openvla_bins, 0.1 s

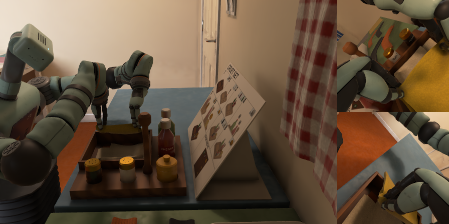R -213 41 916, 3 95 31, 0 -31 95, 0, tips 13 30 105, 18 41 105, 4 42 105. L -101 39 916, 2 95 31, 0 -31 95, 0, tips 12 -30 105, 17 -41 105, 4 -40 106. Base. Camera 482, -2 -93 -37

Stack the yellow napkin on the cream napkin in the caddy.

128 131 126 127 128 128 0 128 128 128 128 128 128 128 128 128 128 131 126 127 128 129 1 128 128 128 128 128 128 128 128 128 128 128 128
